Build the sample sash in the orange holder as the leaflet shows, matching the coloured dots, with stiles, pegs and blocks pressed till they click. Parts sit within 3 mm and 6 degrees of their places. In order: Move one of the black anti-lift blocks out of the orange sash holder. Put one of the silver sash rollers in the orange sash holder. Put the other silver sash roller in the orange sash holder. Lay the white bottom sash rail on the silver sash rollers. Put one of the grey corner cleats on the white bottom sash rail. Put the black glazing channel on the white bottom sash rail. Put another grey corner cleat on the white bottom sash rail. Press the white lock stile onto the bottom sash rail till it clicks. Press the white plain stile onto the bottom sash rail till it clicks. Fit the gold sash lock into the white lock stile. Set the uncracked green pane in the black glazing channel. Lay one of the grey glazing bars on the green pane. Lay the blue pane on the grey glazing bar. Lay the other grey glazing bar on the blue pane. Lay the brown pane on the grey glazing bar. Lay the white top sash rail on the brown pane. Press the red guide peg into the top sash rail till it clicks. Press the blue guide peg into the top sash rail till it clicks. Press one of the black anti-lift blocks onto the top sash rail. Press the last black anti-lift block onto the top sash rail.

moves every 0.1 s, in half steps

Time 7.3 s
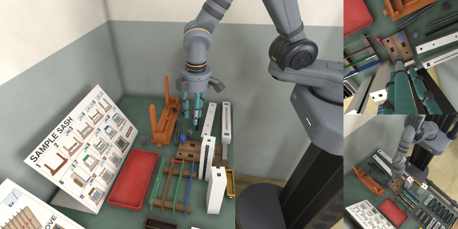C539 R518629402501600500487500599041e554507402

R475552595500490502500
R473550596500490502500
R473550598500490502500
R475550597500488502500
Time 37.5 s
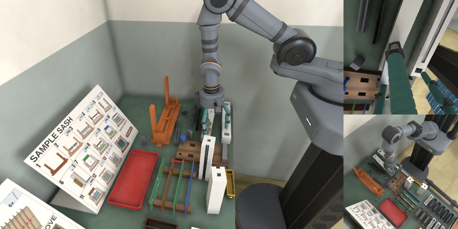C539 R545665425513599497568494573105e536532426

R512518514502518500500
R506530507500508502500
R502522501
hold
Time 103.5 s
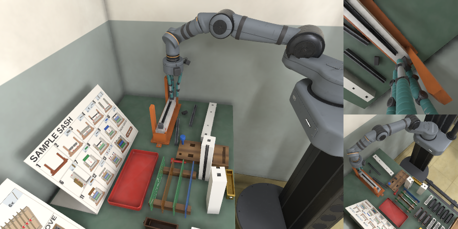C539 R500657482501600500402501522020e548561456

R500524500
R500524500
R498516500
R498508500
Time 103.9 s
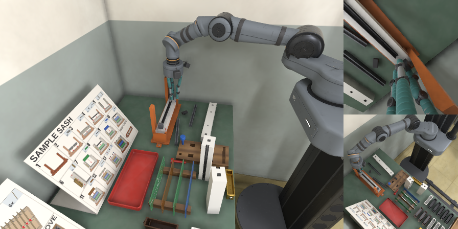C539 R499661482501600500402501522020e547564456

hold
hold
hold
R500500500502500500512
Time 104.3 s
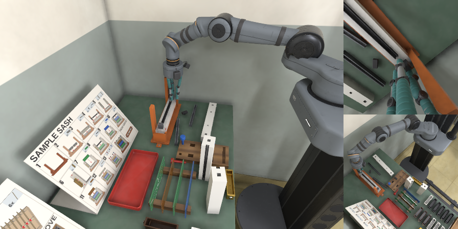C539 R499662482501600500402501522020e547564456

hold
hold
hold
hold
hold
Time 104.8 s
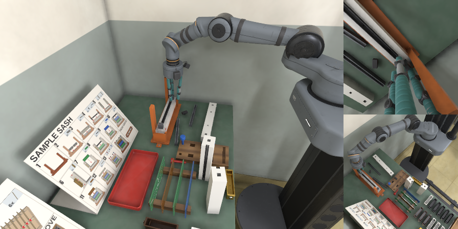C539 R499662482501600501402501522032e547564456

hold
hold
R500472500
R501444498
R509432485
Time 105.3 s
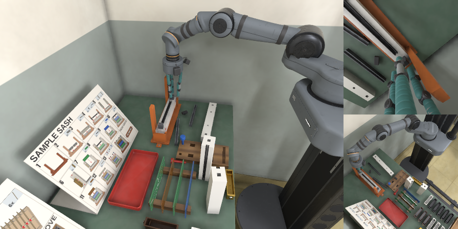C539 R499654482501600501402500522032e548560456

R515438469500502500500
R527448442500506500500
R537458418498508500537e544442462
R542462405498508499500
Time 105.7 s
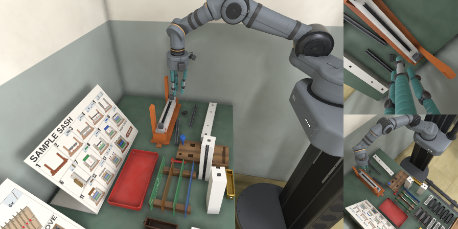C539 R506643468500600501403499526033e555546450

R544462406500508498500
R542462405500506498500
R542464405498506499500
R542464405498508499500
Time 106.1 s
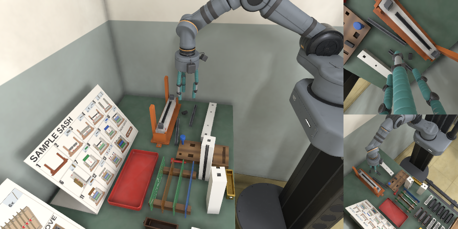C539 R515635448499600502405499531065e565534438

R542462405498508499500
R542462405497508497500
R540464405497508497500e542466452
R540464407500508498500
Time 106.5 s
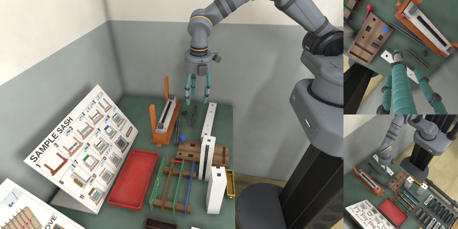C539 R523627428499600502407499537069e574524427

R542464407500508498500
R537466402500508498500
R530474400498508499500
R519486396498506499500
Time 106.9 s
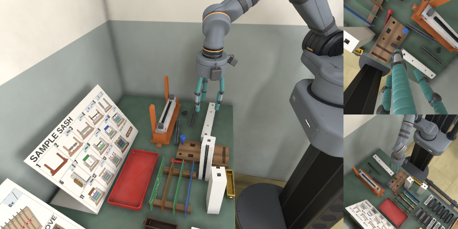C539 R531620407499600502409498542069e582518417

R510496392498506499500
R503504390500508498500e488514445
R499508389500508498500
R501508390498506499500
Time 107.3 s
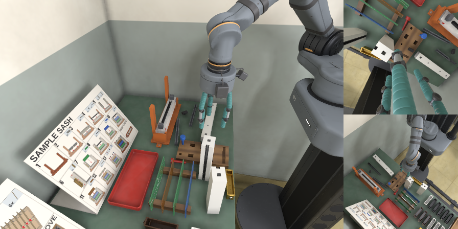C539 R531621383500600502412499547069e580520405

R500506393498506499500
R498506393498508500500
R499508391498508500500
R500508393498506500500e481528443
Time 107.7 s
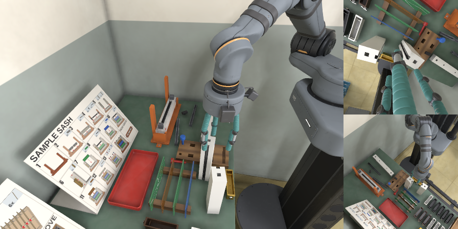C539 R531623360500600502415499552069e575523393

R499506399498506500500e481534443
R500504418498506500500
R499504440
R500502469
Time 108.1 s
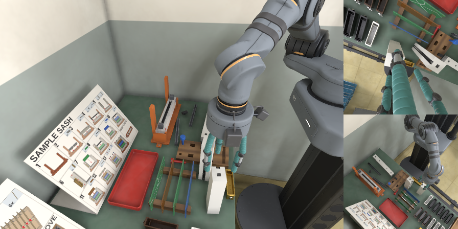C539 R531624344500600502416499555069e571529382

R499500490
hold
hold
R498524500498500500500
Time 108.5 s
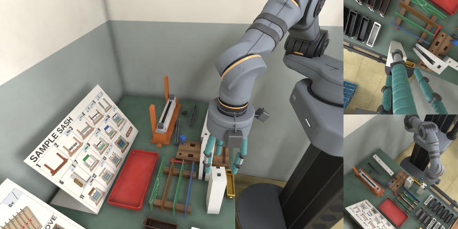C539 R531624343500600501416499555069e571529381

R499546502
R499554502
R498546500
R498540500498500500500
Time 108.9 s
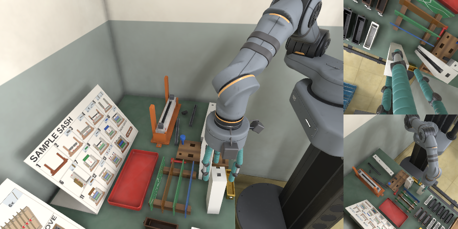C539 R531635344500600501416500555069e569534380

R500532500
R500520500
hold
hold
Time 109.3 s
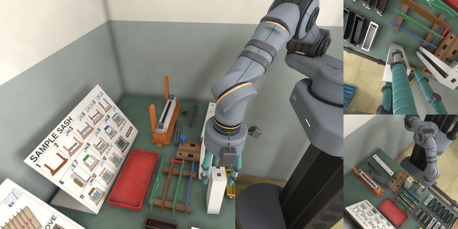C539 R531638344500600500417500555069e569537380

R500498500500500500460
R500498500500500500460
R500500500500500500460
R500500500500500500460
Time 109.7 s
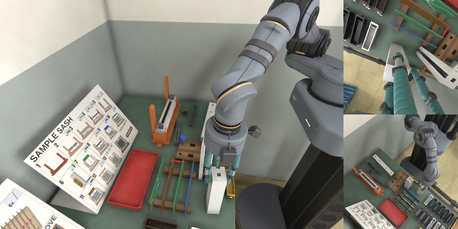C539 R531638344500600500417500555049e569536380

R500500500500500500460
R500500500500500500490
R500500500500500500490
R500500500500500500490
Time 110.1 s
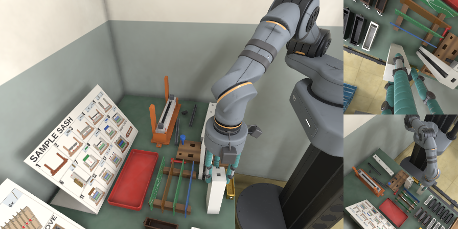C539 R531638344500600500416500555047e569537380

hold
hold
R500472500
R498442500
R498422507
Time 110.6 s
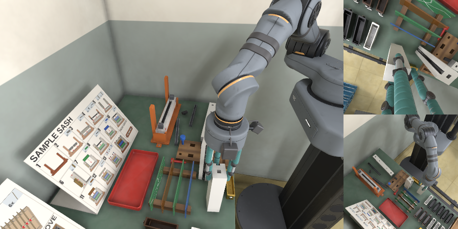C539 R530632344500600500416500555047e570533381

R495416514500502500500e509460520
R489406523e509460527
R486400533500504498500e504458532
R483396537
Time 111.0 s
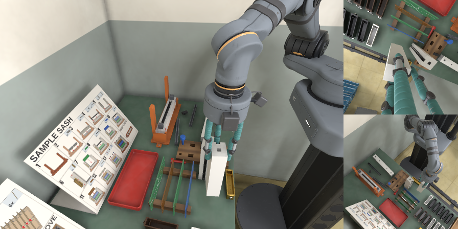C539 R529613348500600500417500556047e571524387

R483396537502504500500
R482398535502504500500
R480398536500504500500
R474402546500504500500
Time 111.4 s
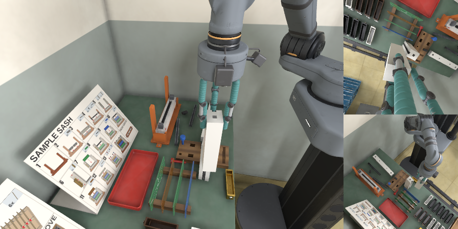C539 R525590356501600500419501559047e571515393

R470416559502504500500
R459444576502504500500
R450472589500504500500
R446492598500504500500
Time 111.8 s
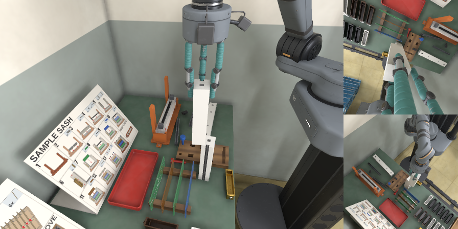C539 R516578372501600500421501561047e567511399

R446500598502504501500e474516537
R446512596502504501500e470518536
R449526593502504501500e470520536
R450544587500504502500
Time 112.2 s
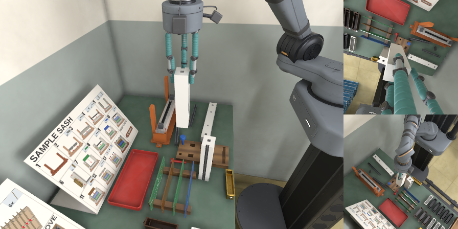C539 R505580392502600500422501563047e561515408

R453556584500504502500
R457562581500504502500
R456562579500504502500
R454564580500504502500
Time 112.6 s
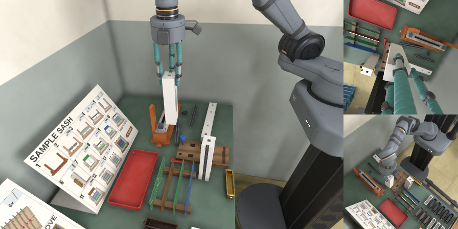C539 R496593410501600500424501565047e554522416

R454564580502504501500
R457560575502504501500
R463556565500504502500
R474548544e477542524
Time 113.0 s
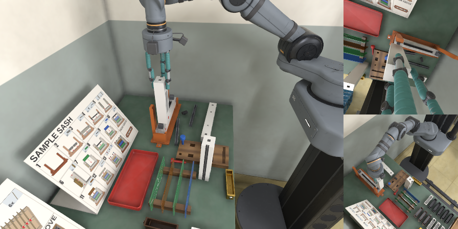C539 R487607426502600500426501568047e545531423

R484540525
R494522508
hold
hold
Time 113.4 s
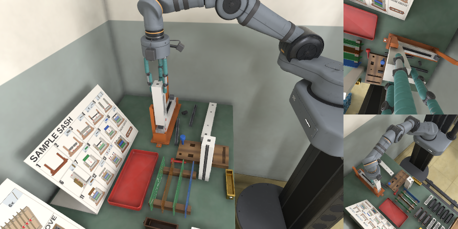C539 R485613429501600500426500568047e543536425

hold
R496502501
R492506502500502500500
R494510501
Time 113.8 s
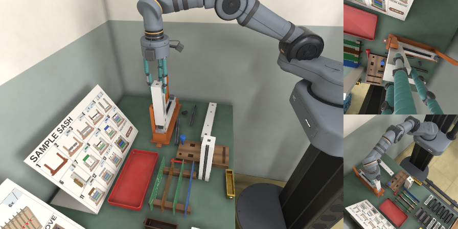C539 R484613430501600500427500568047e542536425

R498510500
R498506500
R498506500
hold
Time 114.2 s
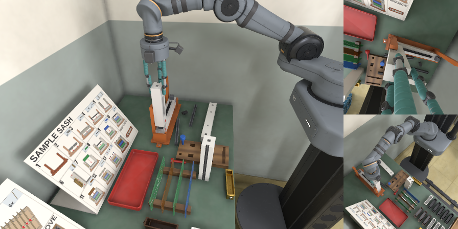C539 R484615430501600500427501568047e542537425

hold
hold
R500512500
R500524500
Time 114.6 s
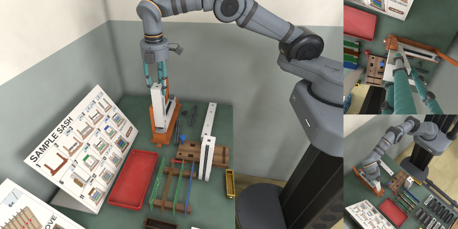C539 R484616430501600500427501568047e542538425

R498528500
R498522500
R498516500
R498514500
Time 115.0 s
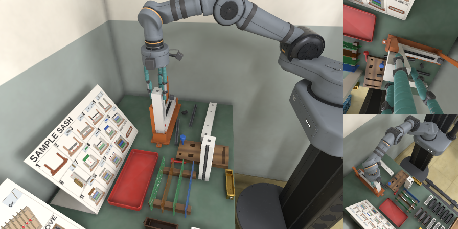C539 R484621430501600500427501568047e542540425

R498516500
R498522500
R498528500
R499532502
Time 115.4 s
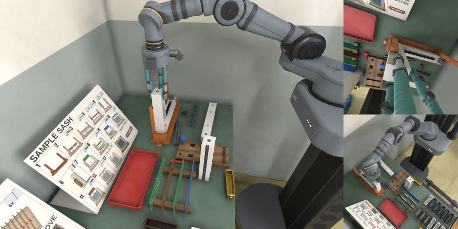C539 R484621429500600499427501568047e542540426

R497532503
hold
hold
hold
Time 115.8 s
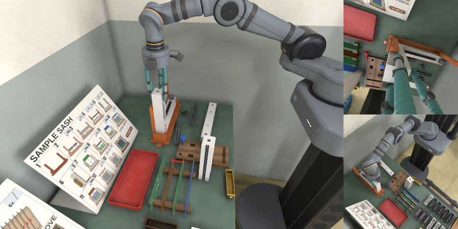C539 R484622429501600499427501568047e541541426

R496516501
R496506501
R496496501
R498488500
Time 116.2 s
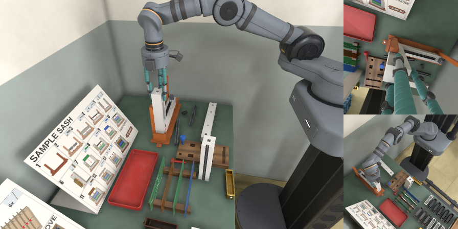C539 R484622429501600500427501568047e542540425

R498486500
R498488500
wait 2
R498500499
R498506499
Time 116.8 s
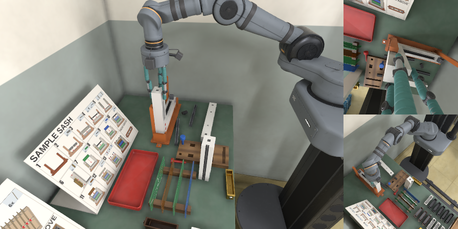C539 R484621430502600500427501568047e541540425

R498506499
R498504500500500500517
hold
hold
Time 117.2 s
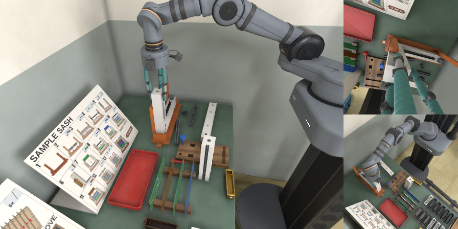C539 R484622430502600501427501568052e541540425

hold
hold
hold
hold
hold
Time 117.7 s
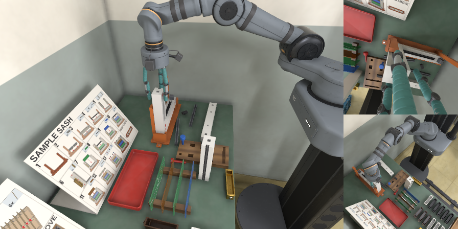C539 R484622430501600500427501568064e541540425

R500472500
R500444500
R502430500
R505432495500502500500e507474494
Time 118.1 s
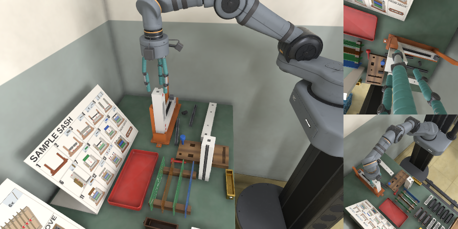C539 R484610429501600500427501569064e542535424

R516452475500514500500
R532476455500524500504
R544494437500532500500
R549502432500536500500
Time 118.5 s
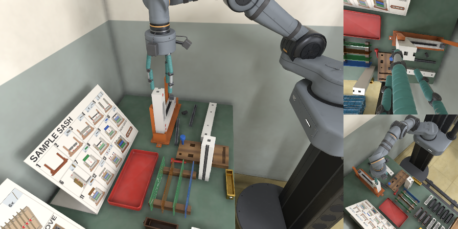C539 R491606419500600501442499581068e549530421

R551512431500536498500
R549518432500536498500
R549522432500536498500
R549524432498538499500
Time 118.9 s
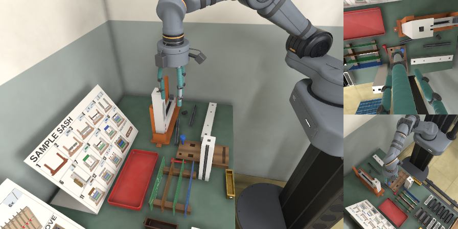C539 R501610404500600501466499594068e558527415

R549524434498538500500
R549526434500536500500
R549526432498536499500e531512469
R549526432498536499500
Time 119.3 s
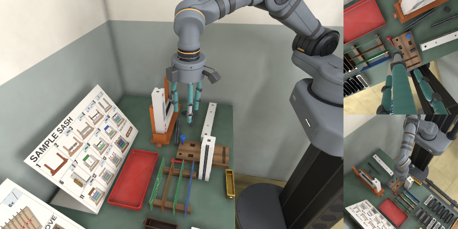C539 R512615390500600501493499600068e566528408

R549524434500536500500
R549526434500536500500
R547526434498536499500
R544524439498534499500
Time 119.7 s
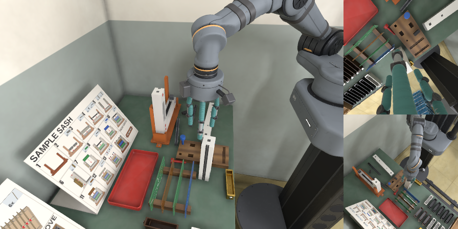C539 R522621376500600501520499598068e572529401

R537518449498528500500
R528514462500520500500
R515508480500510498500
hold
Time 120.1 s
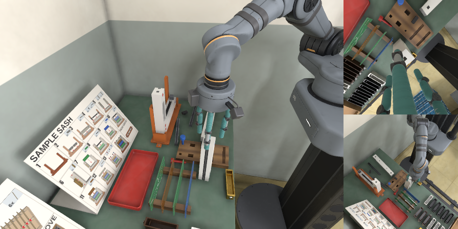C539 R527623369501600501532499595068e576530396

hold
hold
R500524500
R498548500e489512497
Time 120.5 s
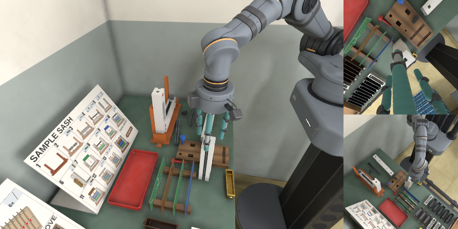C539 R527627369501600501531499595068e575531396

R499554502500502502500e490516494
R498546500e497520495
R500540500
R500532500
